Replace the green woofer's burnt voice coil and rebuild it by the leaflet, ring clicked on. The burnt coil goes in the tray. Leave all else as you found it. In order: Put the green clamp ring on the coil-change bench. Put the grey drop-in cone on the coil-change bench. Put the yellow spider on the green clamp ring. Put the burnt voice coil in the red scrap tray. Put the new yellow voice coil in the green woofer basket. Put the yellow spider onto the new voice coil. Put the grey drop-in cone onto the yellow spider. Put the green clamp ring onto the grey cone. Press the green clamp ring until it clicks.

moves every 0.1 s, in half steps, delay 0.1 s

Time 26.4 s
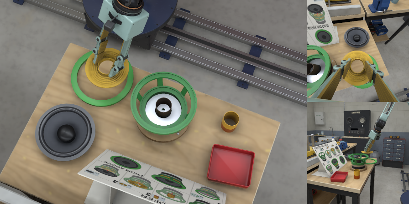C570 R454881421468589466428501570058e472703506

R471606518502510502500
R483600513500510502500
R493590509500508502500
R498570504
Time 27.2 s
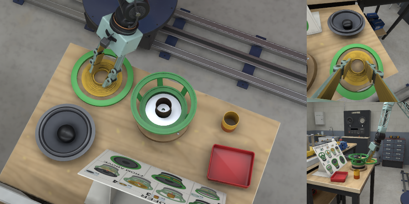C570 R449909424465588469434500575058e474722485

R500500500
hold
R500500500500500500515
hold
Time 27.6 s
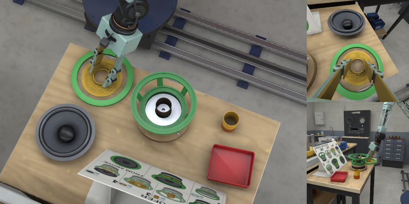C570 R449909424465588469433500575058e474722485

hold
hold
hold
hold
R500488500
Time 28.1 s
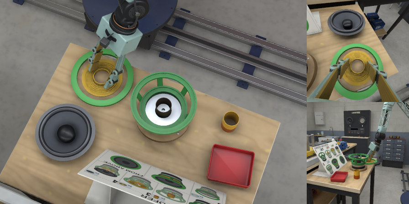C570 R449909424465588469433500575073e474722485

R500464500
R502434498498498500500
R508408495498494500500
R517398489500492502500
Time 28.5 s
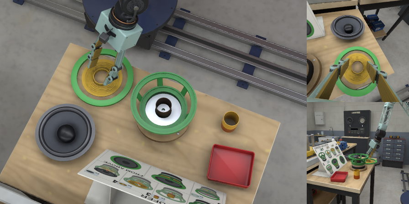C570 R450896423466588467432501573073e473712495

R531398482500492502500
R546410471498492502500
R560420464498490502500
R573438455498490502500
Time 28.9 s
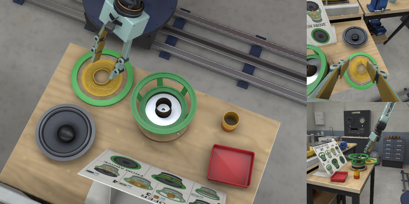C570 R459876418467587464427501568073e475702509

R585456446498490502500
R590472444498490502500
R594488442498492502500
R594496442496492502500
